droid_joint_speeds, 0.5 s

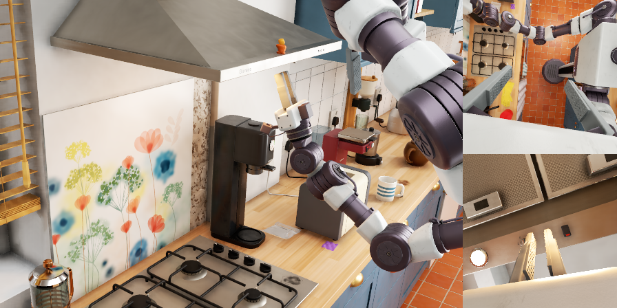R joints 53 -6 2 76 -6 26 -4, 720 -158 1628, 41 4 91, -7 100 -1, 18. L joints 159 28 -130 72 69 106 8, 368 115 1688, 0 -44 -90, -99 14 -7, 104. Torso joints 945. Camera 100 977 1899, 51 -78 -36, -82 -57 5

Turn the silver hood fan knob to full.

[0.34, 0.13, 0.01, -0.79, 0.01, 1.05, -0.04, 0.83, 0.00, 0.00, 0.00, 0.00, 0.00, 0.00, 0.00, 0.00, 0.000]
